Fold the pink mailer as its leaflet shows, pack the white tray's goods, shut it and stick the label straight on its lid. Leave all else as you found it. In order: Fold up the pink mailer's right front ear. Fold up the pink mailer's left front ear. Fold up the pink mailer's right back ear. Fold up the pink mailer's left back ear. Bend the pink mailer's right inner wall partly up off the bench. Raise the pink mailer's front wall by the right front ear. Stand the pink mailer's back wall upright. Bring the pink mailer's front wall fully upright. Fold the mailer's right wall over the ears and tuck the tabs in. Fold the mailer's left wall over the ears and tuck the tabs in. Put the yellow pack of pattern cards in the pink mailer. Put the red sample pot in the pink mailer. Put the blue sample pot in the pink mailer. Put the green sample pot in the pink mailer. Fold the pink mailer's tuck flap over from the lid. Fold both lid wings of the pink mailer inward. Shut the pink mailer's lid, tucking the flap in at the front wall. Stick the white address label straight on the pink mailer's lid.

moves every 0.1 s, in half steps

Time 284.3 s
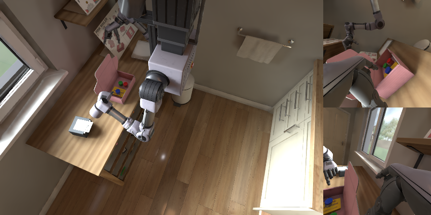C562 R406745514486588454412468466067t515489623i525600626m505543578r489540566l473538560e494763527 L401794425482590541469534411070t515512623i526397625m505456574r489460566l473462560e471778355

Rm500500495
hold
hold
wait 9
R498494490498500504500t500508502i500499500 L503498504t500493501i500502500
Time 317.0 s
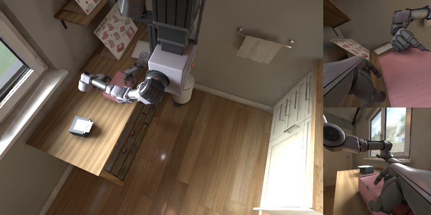C562 R433803464485567428413456477025t515518624i523574626m505544574r489540566l473538559e533781473 L390808470531593518472527408023t515480624i523427625m505457574r489460566l473462559e439760411

R503498499 L494496499
R504488500 L484488497
R508472502 L476474491502500501500
R513460506 L474460485504498502500
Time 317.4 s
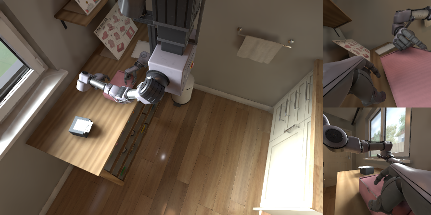C562 R434800464485567427413457477025t515518624i523574626m505544574r489540566l473538559e534781473 L387805469531593519472528408023t515480624i523427625m505457574r489460566l473462559e436759411

R523450513 L476446482505496503500
R531444519 L482438478505496503500
R533446523 L490444480505496503500
R531452524 L494456484506498501500
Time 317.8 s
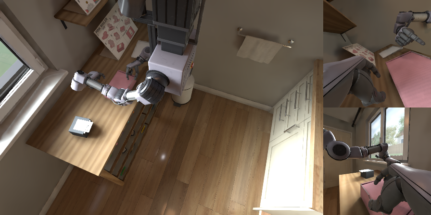C562 R440789468485567427413457477025t515518624i523574626m505544574r489540566l473538559e541781480 L382793465528593523474530408023t515480624i523427625m505457574r489460566l473462559e435760407

R524464520 L497472492
R514478513 L497488496
L499496497
R502498501 L499498497500498500500
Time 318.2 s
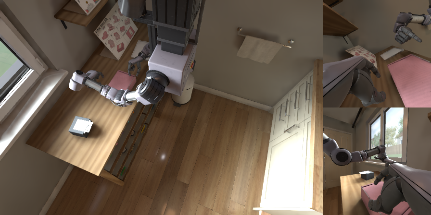C562 R443783471486567427413457477025t515518624i523574626m505544574r489540566l473538559e546779488 L382788464528593525474532409023t515480624i523427625m505457574r489460566l473462559e435760406

hold
L500502500500500500500
B499500501
B491503508
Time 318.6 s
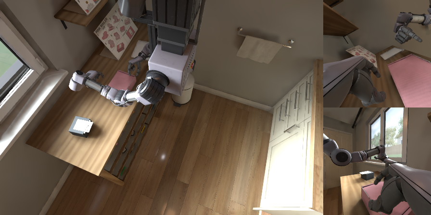C562 R443783471486567427413456477025t515518624i523574626m505544574r489540566l473538559e546779489 L382789463528593525475532409023t515480624i523427625m505457574r489460566l473462559e435760405

B476506521
L504502495 B462509533
B456510538
B459510535
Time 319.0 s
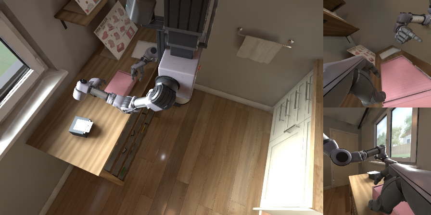C562 R452783457492567426415457470025t515518624i523574626m505544574r489540566l473538559e553779483 L391789444525593527482532407023t515480624i523427625m505457574r489460566l473462559e449760391

B470507526
B487503512
hold
R494498504
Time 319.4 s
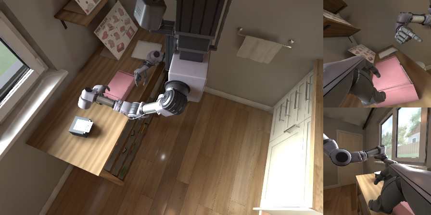C562 R457783449495567426417456466025t515518624i523574626m505544574r489540566l473538559e557779480 L397788434524593529487532406023t515480624i523427625m505457574r489460566l473462559e458760383

hold
hold
hold
hold
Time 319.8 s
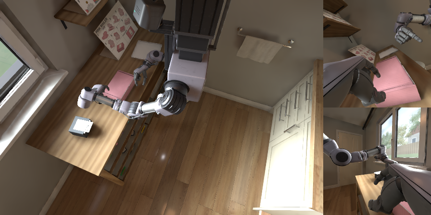C562 R457783450495567426417457466025t515518624i523574626m505544574r489540566l473538559e556779480 L397789434524593528487532406023t515480624i523427625m505457574r489460566l473462559e457760384

hold
hold
Lt500503501i500495502m500500505
Lt500513502i501487502m500498521
Lt500523501i502476501m500478542
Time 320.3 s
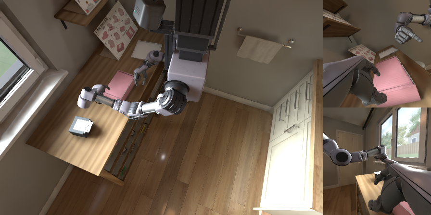C562 R457783450495567426417457466025t515518624i523574626m505544574r489540566l473538559e556779480 L397788434524593528487532406036t515489626i524418628m505457588r489460566l473462559e457760384

Lt500527498i502476498m500445544
Lt500519497i502483497m500447528
Li501491497m500464509
Lt500504499m500482500
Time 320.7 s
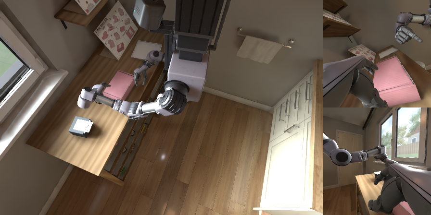C562 R457783450495567426417457466025t515518624i523574626m505544574r489540566l473538559e556779480 L397788434524593528487532406096t515511623i526396625m505401626r489460566l473462559e457760384

hold
Li500499500
L501500498t500498500i499506501m500501499
L498500490503496499500t500495501i499510501m500506499
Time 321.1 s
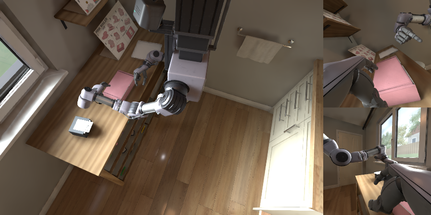C562 R457783450495567426417457466025t515518624i523574626m505544574r489540566l473538559e556779480 L397788434524593529487532406096t515511623i526399625m505395625r489460566l473462559e457760384

L497498479504492500500t500492501i499512501m500509500
L494498457507484499500t500491501i499510500m500510500
L490498442510476498500t500490500i499510500m500510500
L488500428512472497500t500490500i499510500m500511500
